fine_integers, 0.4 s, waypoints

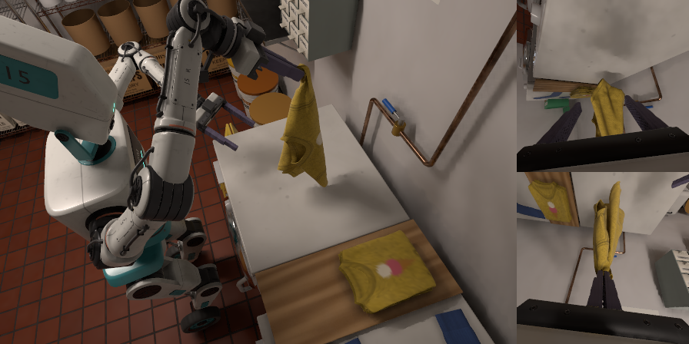R 576 -124 510, 74 -8 -66, 11 99 1, 3. L 460 53 189, 58 -70 -42, 77 63 1, 103. Base. Camera 333 -638 947, 13 57 -82, 92 -37 -11
57621,-12407,51029,1281,22933,-490,292,45983,5336,18852,8852,18525,-5502,10300,0,0,0

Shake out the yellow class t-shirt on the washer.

57870,-13038,50965,3606,22597,-1652,313,45985,2305,18018,7995,18231,-5284,9900,-9,4,-2
